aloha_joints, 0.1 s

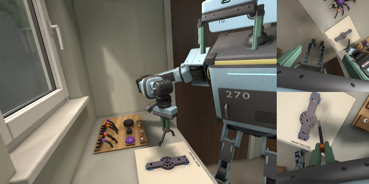R joints 80 67 -57 134 81 -99 68, 359 -292 912, -1 1 -100, -9 -100 -1, 11. L joints 148 0 -75 65 -64 115 -104, 431 -33 1272, 0 0 -100, 0 -100 0, 110. Torso joints 418. Base. Camera 888 70 1290, -69 -68 -27, -67 73 -12
[2.579, 0.000, -1.301, 1.138, -1.122, 2.016, -1.820, 1.00, 1.404, 1.174, -0.999, 2.344, 1.417, -1.723, 1.180, 0.10, 0.418, 0.000, 0.000, 0.000]

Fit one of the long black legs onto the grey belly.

[2.580, -0.001, -1.301, 1.138, -1.122, 2.015, -1.820, 1.00, 1.349, 1.071, -1.067, 2.363, 1.297, -1.713, 1.220, 0.05, 0.418, 0.000, 0.000, 0.000]
